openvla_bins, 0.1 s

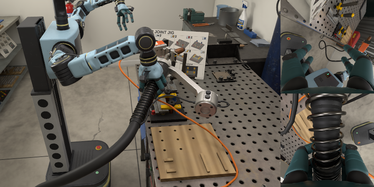R 54 3 944, 17 83 53, -93 -3 36, 0, tips 19 -7 125, 19 5 126, -19 5 126, -19 -7 125. L -87 -435 1577, 28 95 -16, 46 -28 -84, 79, tips 19 48 131, 19 -47 131, -19 -47 131, -19 48 131. Base. Camera 777, -1 -85 -53

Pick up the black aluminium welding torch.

135 125 134 128 123 126 0 128 128 128 128 128 128 128 128 128 128 128 128 131 126 118 110 121 125 183 128 128 128 128 128 128 128 128 128 128 128 128 128 128 128
